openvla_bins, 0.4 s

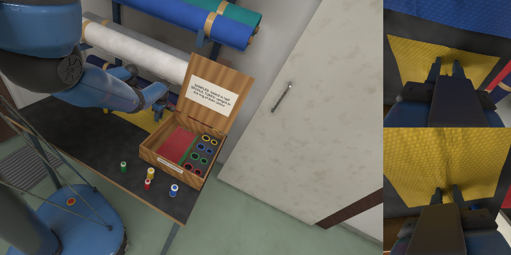R -200 -57 1102, -22 71 67, 41 -55 72, 28. L -374 -145 1137, -22 71 67, 42 -55 72, 31. Base. Camera 753, 22 -71 -67

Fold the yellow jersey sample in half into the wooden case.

128 128 128 128 128 128 64 128 128 128 128 128 128 65 128 128 128
